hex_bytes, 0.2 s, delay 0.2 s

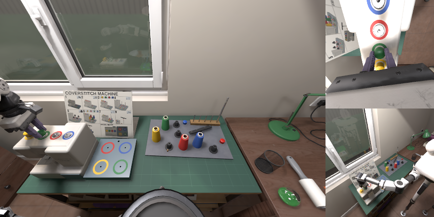R -530 415 310, 1 100 0, 20 0 -98, 28. Base. Head 0 42. Camera 659, 0 67 74, 100 0 0

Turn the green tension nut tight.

7FD7FC8017F67FED54CFD800800800800800
